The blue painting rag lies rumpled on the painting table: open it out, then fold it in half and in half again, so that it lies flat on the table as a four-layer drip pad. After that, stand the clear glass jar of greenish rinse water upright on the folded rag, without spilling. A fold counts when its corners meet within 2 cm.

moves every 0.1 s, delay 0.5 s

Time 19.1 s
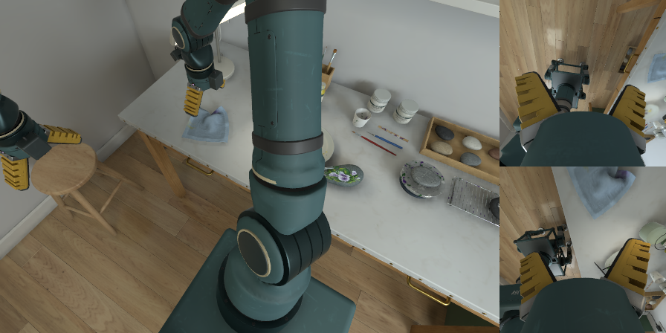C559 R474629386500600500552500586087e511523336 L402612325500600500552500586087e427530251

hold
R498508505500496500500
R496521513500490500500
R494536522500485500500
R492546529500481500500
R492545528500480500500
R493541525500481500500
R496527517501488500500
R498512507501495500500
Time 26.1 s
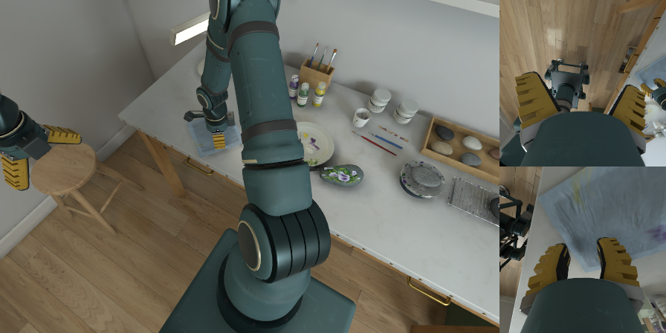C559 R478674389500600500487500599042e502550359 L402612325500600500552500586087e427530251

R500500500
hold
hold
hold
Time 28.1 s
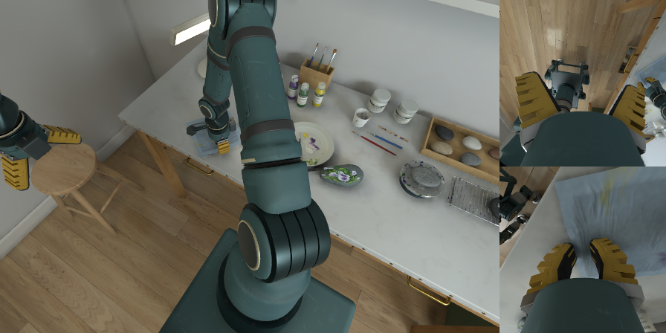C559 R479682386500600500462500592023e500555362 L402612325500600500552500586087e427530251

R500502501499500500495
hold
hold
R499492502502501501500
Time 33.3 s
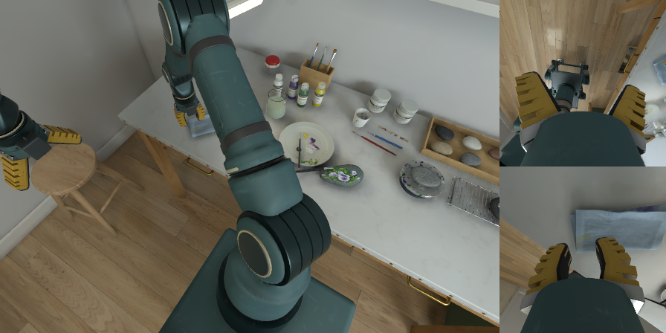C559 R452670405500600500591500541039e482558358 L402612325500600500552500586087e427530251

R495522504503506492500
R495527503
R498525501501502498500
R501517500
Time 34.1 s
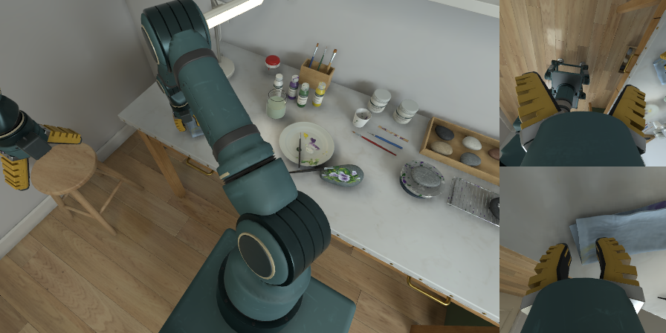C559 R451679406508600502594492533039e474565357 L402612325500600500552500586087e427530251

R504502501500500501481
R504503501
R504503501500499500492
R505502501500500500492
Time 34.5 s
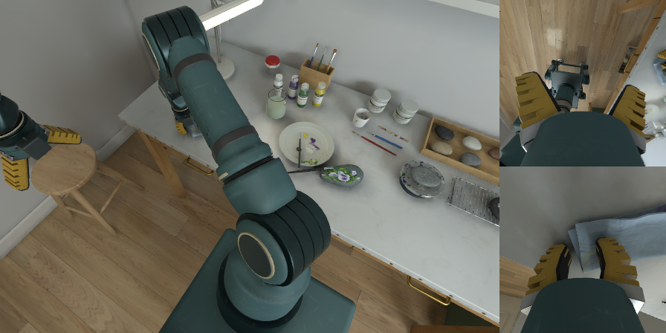C559 R451682406508600503594491532037e472568358 L402612325500600500552500586087e427530251

R504502501499500500495
hold
hold
hold
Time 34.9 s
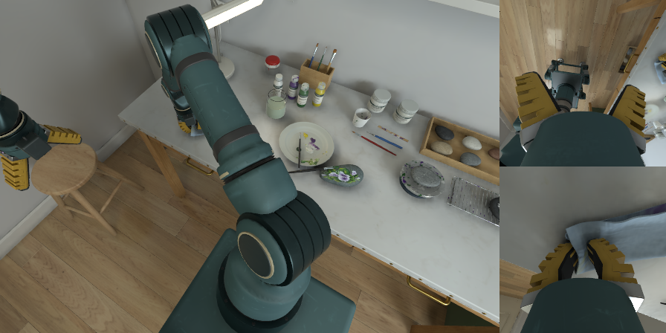C559 R453682407508600503594491532011e473568358 L402612325500600500552500586087e427530251

R505494501499500502500
R508484502498500505490
R512476504498500507500
R514473505497500507500
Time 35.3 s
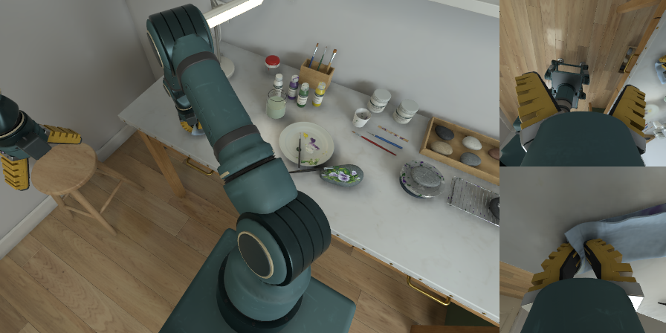C559 R454682407508600503594491533006e474568359 L402612325500600500552500586087e427530251

R517474506497500508500
R521477508497500509500
R525482509496500510500
R526489509496500510500
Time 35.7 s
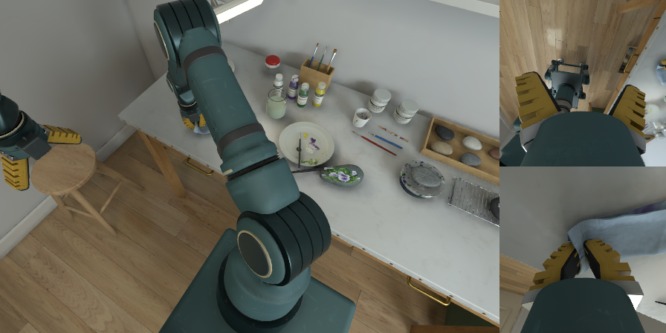C559 R456678408504600501594496533003e478565359 L402612325500600500552500586087e427530251

R525498510497500509500
R524506510497500509500
R522513508496500509500
R519517506497500508500
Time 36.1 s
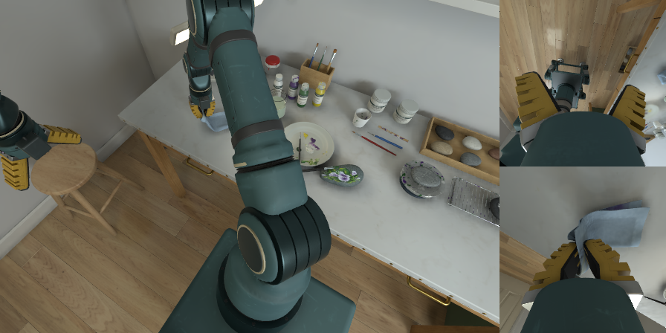C559 R465667411491600497594509533003e492556361 L402612325500600500552500586087e427530251

R514518505498500507500
R509516504498500505500
R505509502499500503500
R502503500
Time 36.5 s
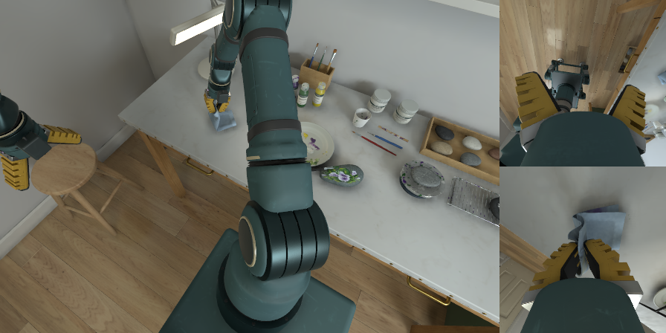C559 R475667415478597492592524532003e507557364 L402612325500600500552500586087e427530251

hold
hold
R500502501
R500504500500500498500
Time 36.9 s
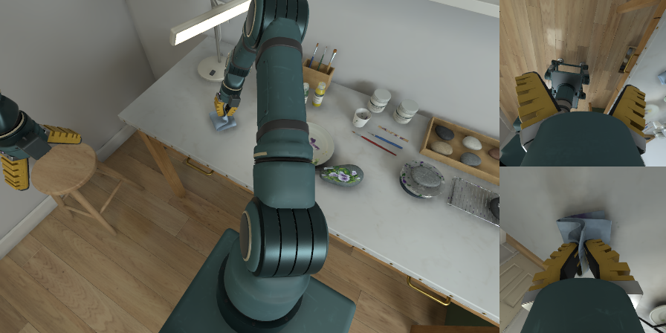C559 R481674417469594489589533531003e515565368 L402612325500600500552500586087e427530251

R499507499502500494500
R498509499503500492535
R499506500502500494500
hold
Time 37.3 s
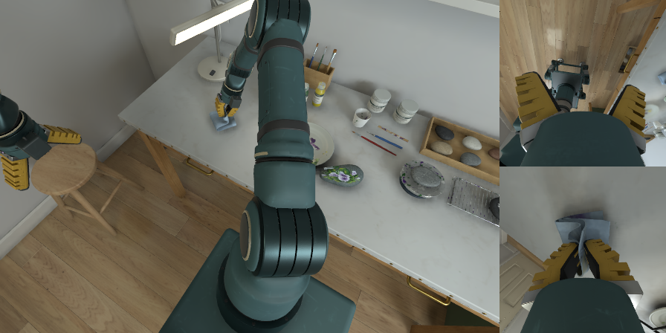C559 R481674417468594489589534531003e516566368 L402612325500600500552500586087e427530251

hold
hold
hold
R500499500500500499503
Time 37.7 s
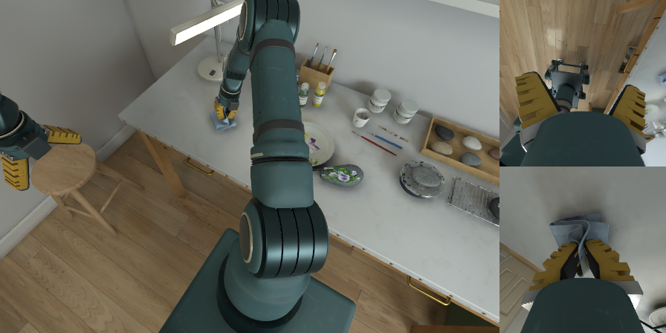C559 R481677417476597491591525532003e512566368 L402612325500600500552500586087e427530251

R499491500502500496500
R497481500503500493520
R496472504504500490500
R495468510504500487528
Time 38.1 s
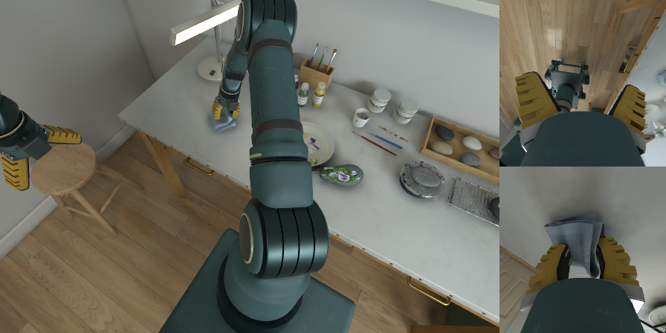C559 R481677417477597492592524532037e511566368 L402612325500600500552500586087e427530251

R495472515503500488500
R496478517503500491500
R498489511
R499496504
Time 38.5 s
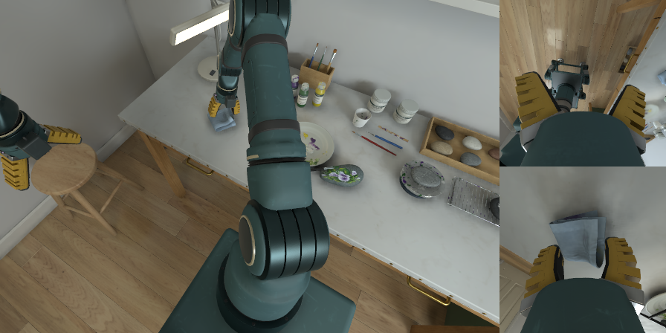C559 R480672417484599495593517532063e508562367 L402612325500600500552500586087e427530251

R500500500500500499500
hold
hold
R513499500
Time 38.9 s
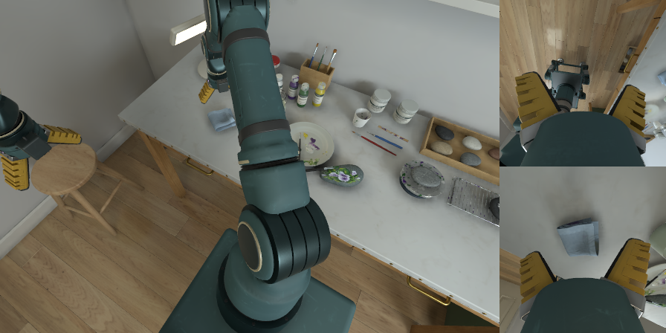C559 R479661423499600500594501533087e498556362 L402612325500600500552500586087e427530251

R528497501
R541495501
R547494501
R552493501
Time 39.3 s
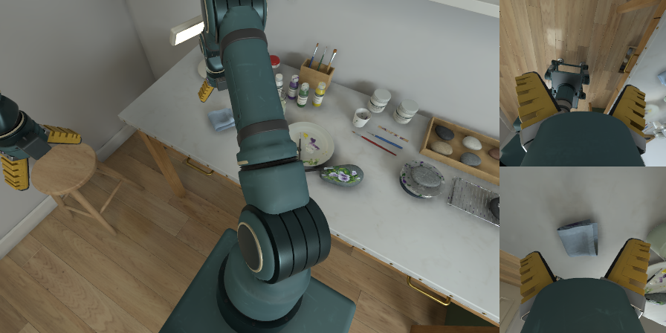C559 R478660423500600500595500533087e497556362 L402612325500600500552500586087e427530251

R554493501
R554494500
R552494500
R545494501
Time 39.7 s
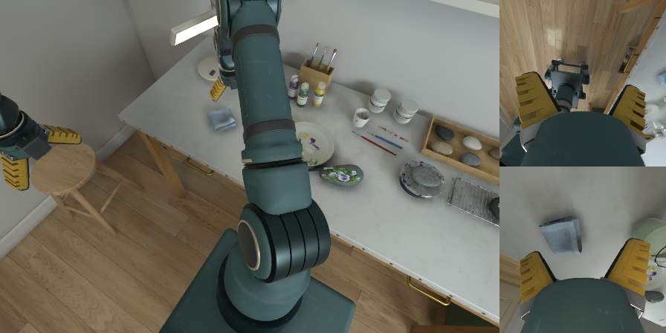C559 R491659424500600500595500533087e503554362 L402612325500600500552500586087e427530251

R536495501
R519498500
hold
hold
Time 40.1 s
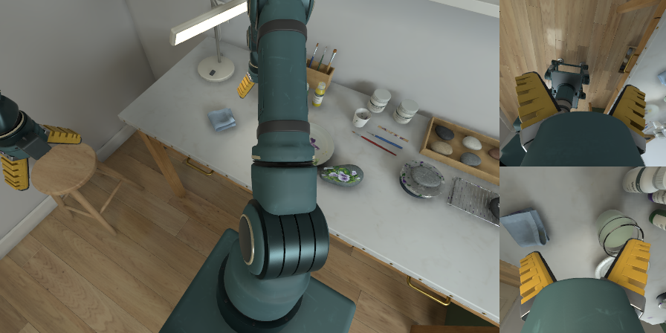C559 R514656424500600500595500533087e515551361 L402612325500600500552500586087e427530251

hold
R502509505
R505520510500500501500
R504527509
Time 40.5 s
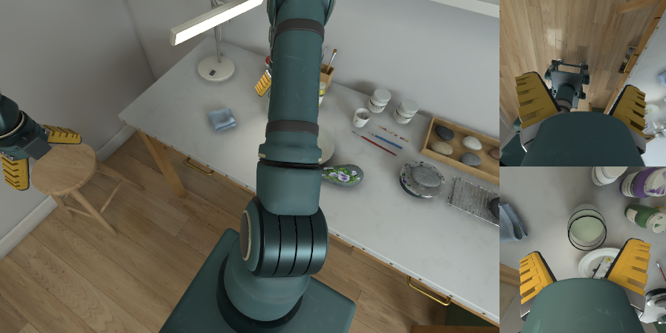C559 R527654424500600500594500533087e523550360 L402612325500600500552500586087e427530251

R502528504
R499525500
R500521500
R500513500
hold
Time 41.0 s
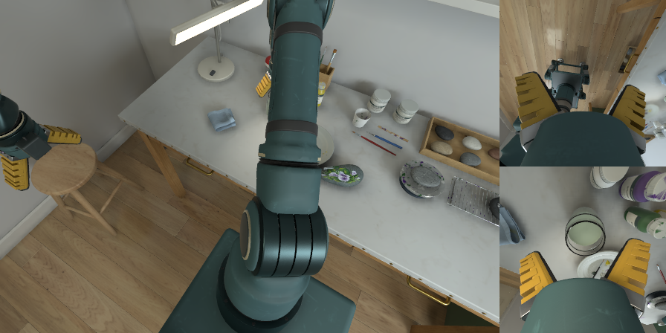C559 R528658426500600500595500533087e523554363 L402612325500600500552500586087e427530251

hold
R500499500500500500474
hold
hold
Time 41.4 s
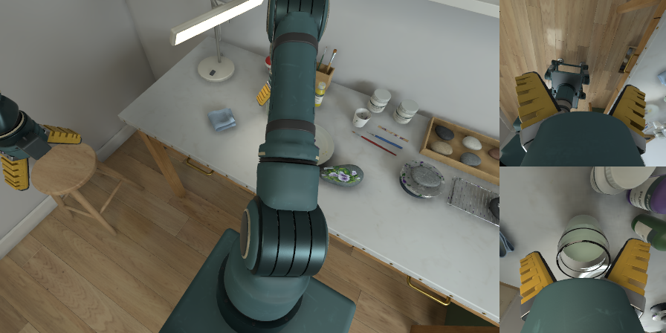C559 R528669427499600500594501533087e524562366 L402612325500600500552500586087e427530251

hold
hold
hold
hold
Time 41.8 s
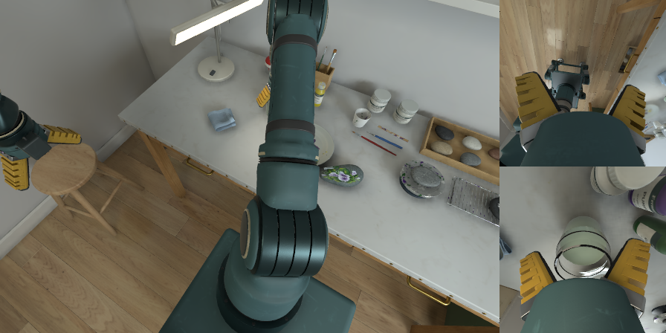C559 R528670427499600500594501533087e524563367 L402612325500600500552500586087e427530251

hold
hold
hold
R500498500
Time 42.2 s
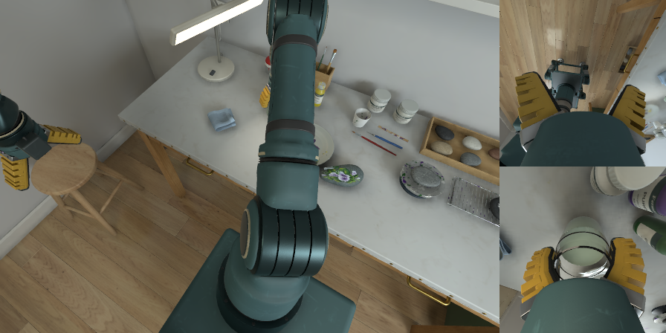C559 R528671427499600500594501533068e524563367 L402612325500600500552500586087e427530251

hold
hold
hold
R500488500
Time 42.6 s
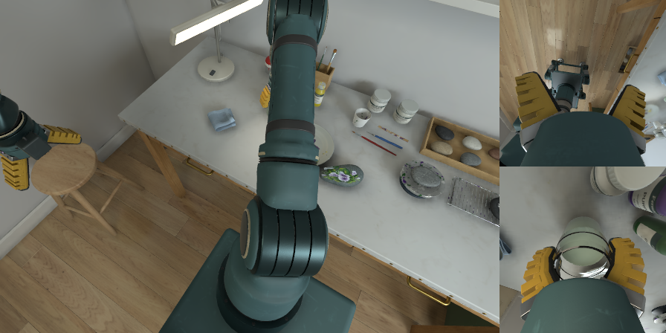C559 R528671427499600500594501533067e524563367 L402612325500600500552500586087e427530251

R499477500
R495467499
R488464498
R472474498
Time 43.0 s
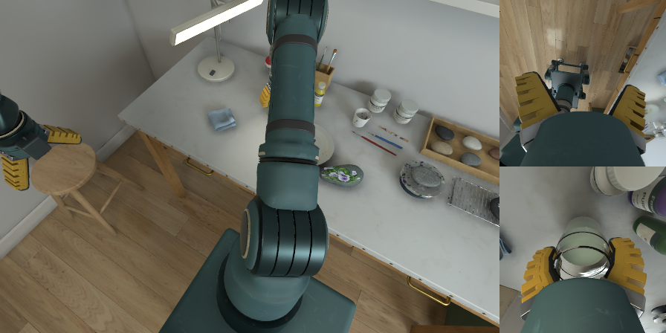C559 R528670427499600500594501533067e524563367 L402612325500600500552500586087e427530251

R457488496
R450498495
R448500496
R451501495
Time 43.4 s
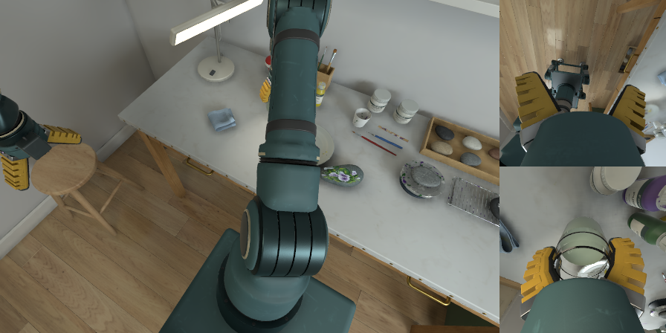C559 R528662427499600500595501533067e523557364 L402612325500600500552500586087e427530251

R450501494
R451501495
R452501495
R459501496
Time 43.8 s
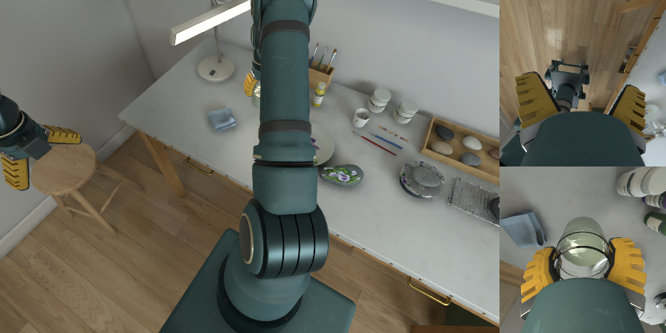C559 R511655425499600500595501533067e515551361 L402612325500600500552500586087e427530251

R468500497
R484499498
R495499499
hold
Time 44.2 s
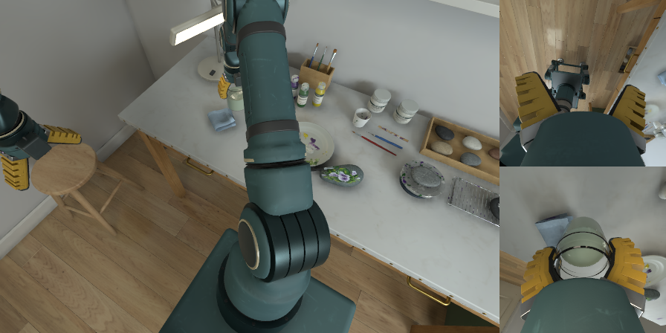C559 R490656423499600500595501533067e504552361 L402612325500600500552500586087e427530251

hold
hold
hold
hold
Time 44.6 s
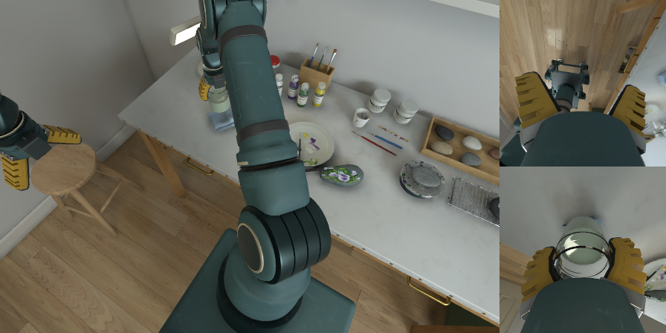C559 R476657422500600500594501533067e497554360 L402612325500600500552500586087e427530251

hold
R503501492
R506505485
R506512485
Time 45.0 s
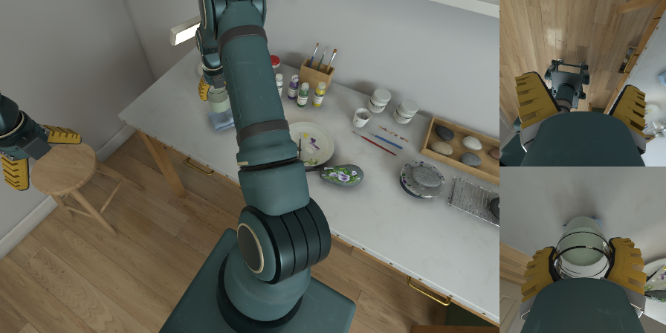C559 R476657422499600500595501533067e497554361 L402612325500600500552500586087e427530251

R504518489
R502519495
R500515499
R500507499
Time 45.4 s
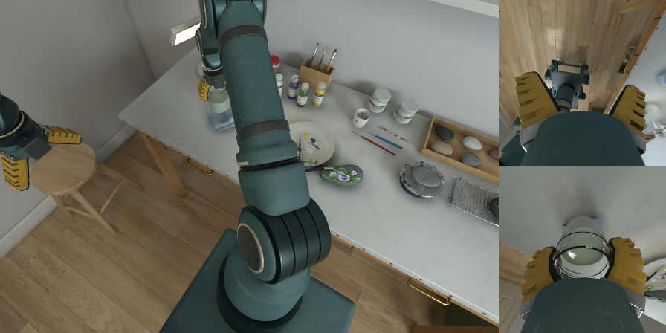C559 R477657421499600500595501533067e497553360 L402612325500600500552500586087e427530251

hold
hold
R500500500
R500501500500500500512
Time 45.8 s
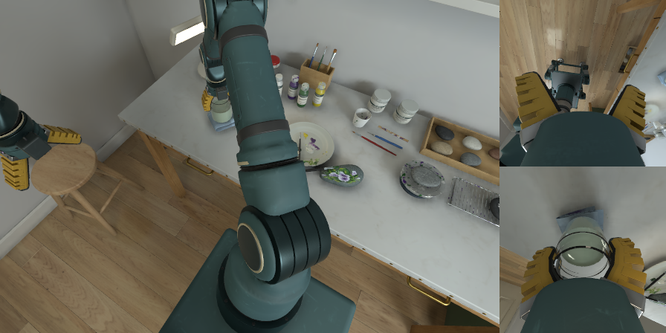C559 R478664416499600500594501533067e497554361 L402612325500600500552500586087e427530251

hold
hold
hold
hold
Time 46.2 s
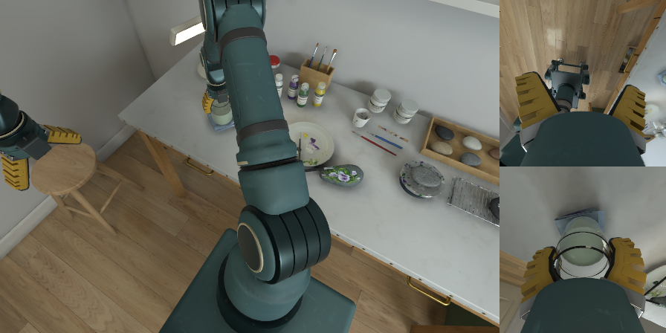C559 R478666416499600500595501533067e497555361 L402612325500600500552500586087e427530251

hold
R500498500
R500488500
R500476500
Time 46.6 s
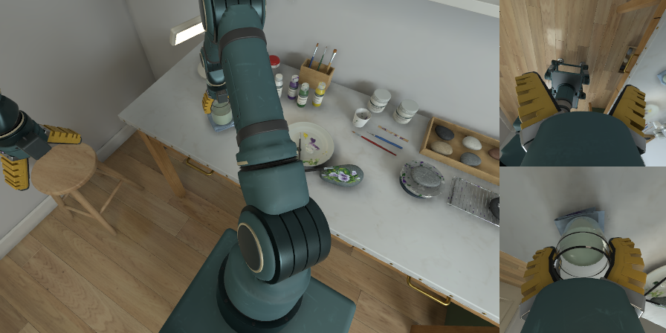C559 R478666416499600500594501533071e497556362 L402612325500600500552500586087e427530251

R500464500
R502458497
R509461488
R517467478
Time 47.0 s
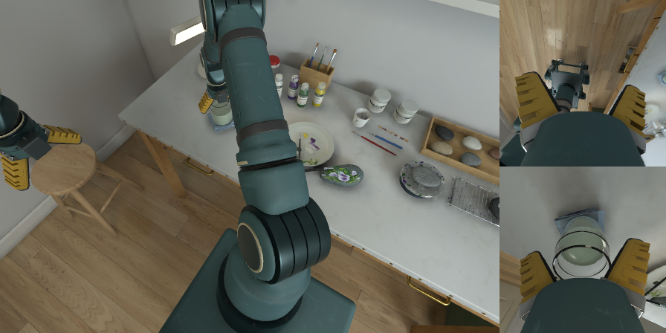C559 R478666416499600500595501533087e497555361 L402612325500600500552500586087e427530251

R524473470
R525480467
R522485471
R518488477
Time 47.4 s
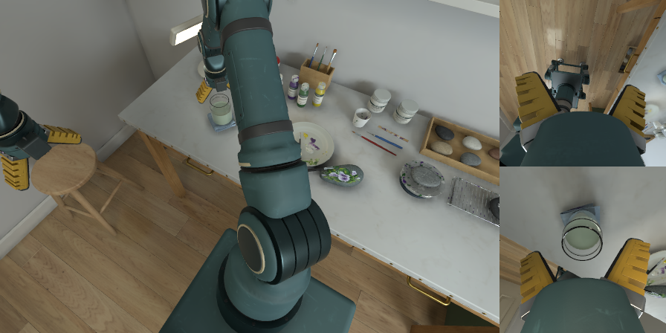C559 R479652416499600500595501533087e499546356 L402612325500600500552500586087e427530251

R511493486
hold
hold
hold
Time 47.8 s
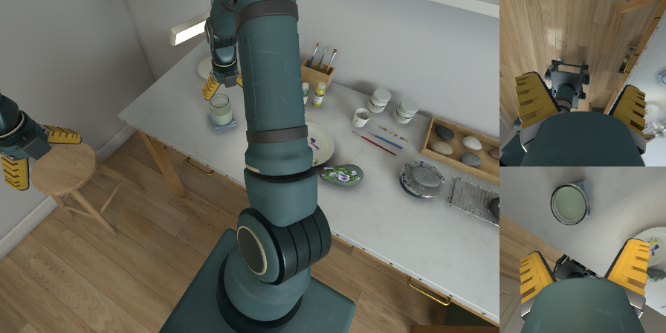C559 R488640404499600501595501533087e507532346 L402612325500600500552500586087e427530251

hold
hold
R500500500
hold
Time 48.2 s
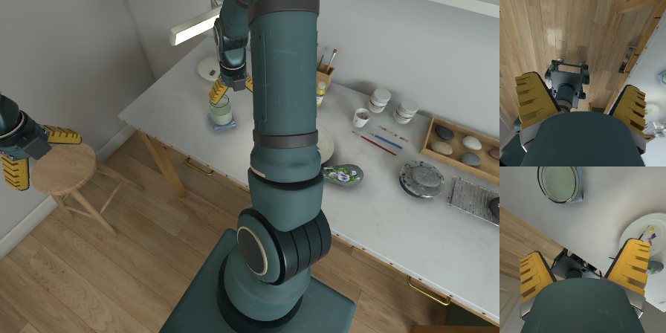C559 R493636397499600500595501533087e511527341 L402612325500600500552500586087e427530251

hold
hold
hold
hold
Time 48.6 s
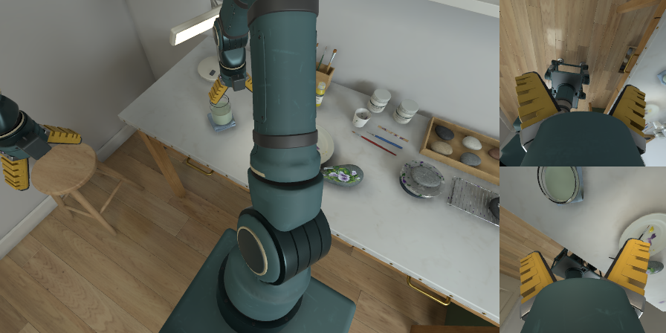C559 R492637397499600500595501533087e511527341 L402612325500600500552500586087e427530251

hold
hold
hold
hold
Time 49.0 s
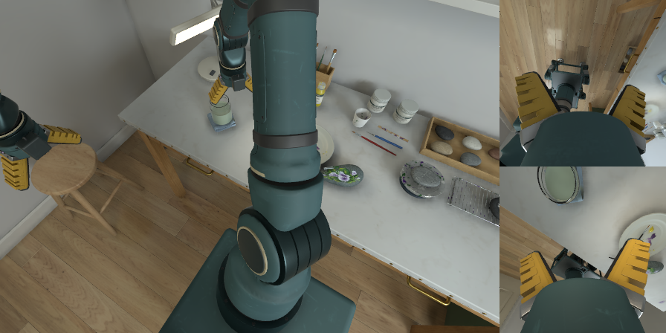C559 R493637397499600500594501533087e511527341 L402612325500600500552500586087e427530251

hold
hold
hold
hold
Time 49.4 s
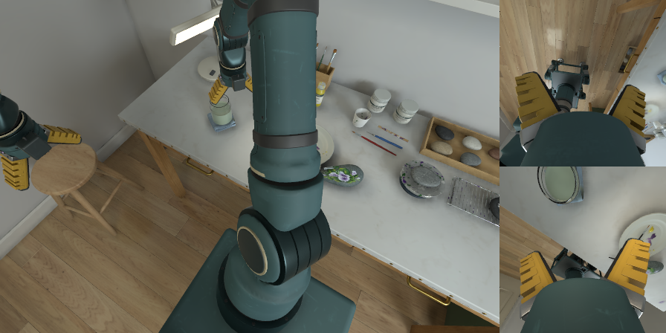C559 R493637397499600500595501533087e511527341 L402612325500600500552500586087e427530251

hold
hold
hold
hold
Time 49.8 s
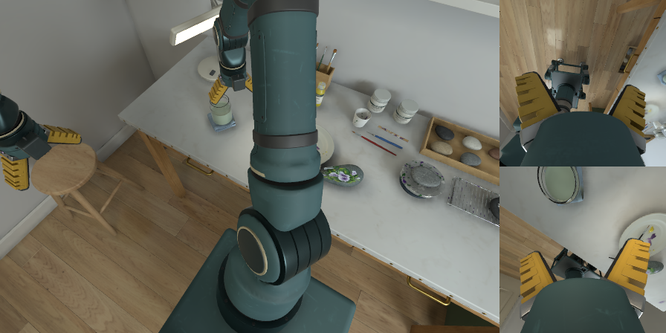C559 R493637397499600500594501533087e511527341 L402612325500600500552500586087e427530251

done
